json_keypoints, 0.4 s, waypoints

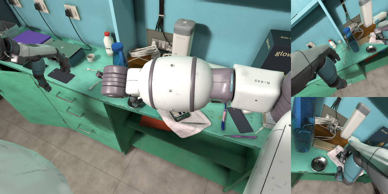R 655 38 101, 4 1 -100, 90 -43 3, 8, tips 25 38 133, 26 79 136, 8 54 93. L 557 341 237, 0 0 -100, -100 0 0, 81, tips 21 -7 153, 30 -109 155, 6 -109 154. Camera 235 -148 671, 59 25 -77, 34 -94 -5
{"right": {"points": [650.4, 37.1, 220.6, 642.5, 43.9, 100.2, 668.2, 31.8, 101.2], "thumb": [24.7, 37.7, 133.2], "index": [26.4, 78.9, 135.7], "middle": [8.4, 54.1, 92.8]}, "left": {"points": [557.2, 341.0, 357.2, 506.1, 340.5, 237.3, 607.4, 340.8, 237.0], "thumb": [20.9, -7.1, 153.3], "index": [29.9, -108.9, 154.7], "middle": [5.9, -108.8, 154.5]}}

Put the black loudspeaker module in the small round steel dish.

{"right": {"points": [633.7, 9.6, 239.8, 624.2, 16.3, 119.5, 650.8, 3.7, 120.3], "thumb": [24.3, 37.2, 132.8], "index": [26.4, 79.0, 135.7], "middle": [8.3, 54.2, 92.4]}, "left": {"points": [558.2, 340.7, 357.3, 507.0, 340.6, 237.5, 608.6, 340.5, 237.2], "thumb": [21.0, -6.1, 153.3], "index": [29.9, -109.4, 154.7], "middle": [5.8, -109.0, 154.5]}}
